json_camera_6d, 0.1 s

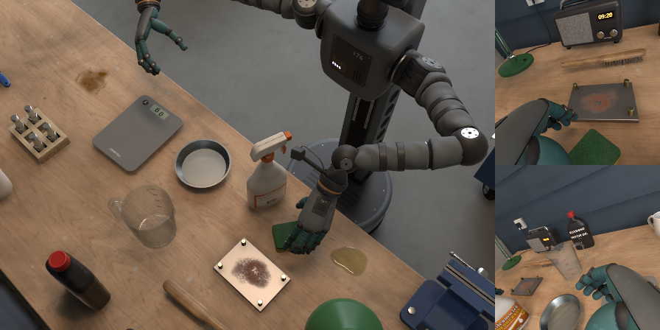R -201 -277 1330, 67 73 13, -66 67 -34, 80, tips 15 -1 124, 21 95 125, 4 94 125, -12 95 122, -28 96 107. L 113 146 1245, -30 40 87, 27 -83 48, 96, tips 15 9 124, 21 -104 125, 4 -103 125, -12 -104 122, -28 -102 103. Camera 1232, -3 -50 -86
{"right": {"position": [-0.201, -0.277, 1.330], "rotation": [0.338, -0.140, -0.931, -0.663, 0.666, -0.341], "gripper": 0.080, "thumb": [0.015, -0.001, 0.124], "index": [0.021, 0.095, 0.125], "middle": [0.004, 0.094, 0.125], "ring": [-0.012, 0.095, 0.122], "little": [-0.028, 0.096, 0.107]}, "left": {"position": [0.113, 0.146, 1.245], "rotation": [-0.913, -0.382, -0.144, 0.274, -0.835, 0.477], "gripper": 0.096, "thumb": [0.015, 0.009, 0.124], "index": [0.021, -0.104, 0.125], "middle": [0.004, -0.103, 0.125], "ring": [-0.012, -0.104, 0.122], "little": [-0.028, -0.102, 0.103]}}

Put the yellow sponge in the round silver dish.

{"right": {"position": [-0.201, -0.277, 1.330], "rotation": [0.337, -0.140, -0.931, -0.663, 0.666, -0.341], "gripper": 0.081, "thumb": [0.015, -0.002, 0.124], "index": [0.022, 0.095, 0.125], "middle": [0.004, 0.094, 0.125], "ring": [-0.012, 0.095, 0.122], "little": [-0.028, 0.095, 0.107]}, "left": {"position": [0.113, 0.146, 1.246], "rotation": [-0.913, -0.383, -0.145, 0.274, -0.835, 0.477], "gripper": 0.096, "thumb": [0.016, 0.009, 0.124], "index": [0.021, -0.104, 0.125], "middle": [0.004, -0.103, 0.125], "ring": [-0.013, -0.104, 0.122], "little": [-0.028, -0.102, 0.103]}}
